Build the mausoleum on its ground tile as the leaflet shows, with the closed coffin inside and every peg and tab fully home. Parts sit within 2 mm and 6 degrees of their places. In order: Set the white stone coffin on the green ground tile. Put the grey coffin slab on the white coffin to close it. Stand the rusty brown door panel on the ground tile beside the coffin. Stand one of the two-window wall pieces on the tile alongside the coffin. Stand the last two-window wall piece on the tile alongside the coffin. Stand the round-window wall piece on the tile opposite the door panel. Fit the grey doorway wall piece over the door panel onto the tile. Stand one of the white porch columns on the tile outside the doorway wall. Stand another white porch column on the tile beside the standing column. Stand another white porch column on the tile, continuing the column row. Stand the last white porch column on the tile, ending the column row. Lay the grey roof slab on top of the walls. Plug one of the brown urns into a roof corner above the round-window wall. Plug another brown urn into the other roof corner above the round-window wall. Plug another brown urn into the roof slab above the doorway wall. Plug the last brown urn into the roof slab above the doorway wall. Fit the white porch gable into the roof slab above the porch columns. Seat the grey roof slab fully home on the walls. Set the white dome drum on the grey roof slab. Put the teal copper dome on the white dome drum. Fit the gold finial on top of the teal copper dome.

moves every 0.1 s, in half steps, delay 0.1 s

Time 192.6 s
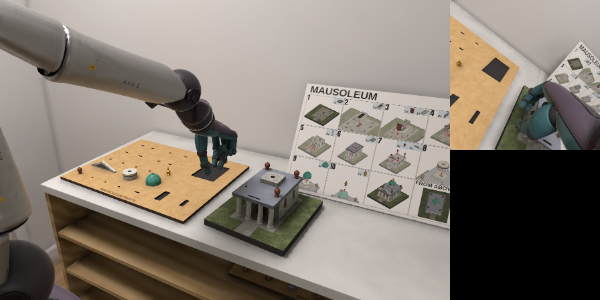C524 R492592437502600501554498584023t515528624i523566625m506566625r490540566l478539559e429506348

R359514563501498502500
R359516563
R359516563501498502500
R360516565
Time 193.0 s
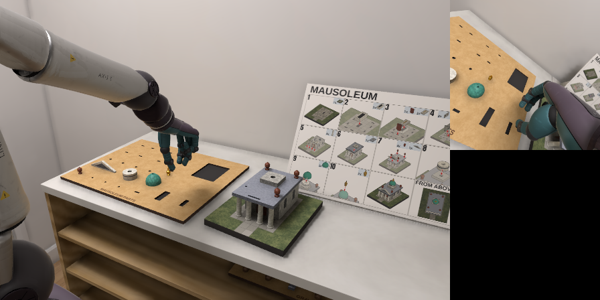C524 R470594446502600501553499585023t515528624i523566625m506566625r490540566l478539559e426506346

R360514565501498502500
R360514565
R359514563
R360514565
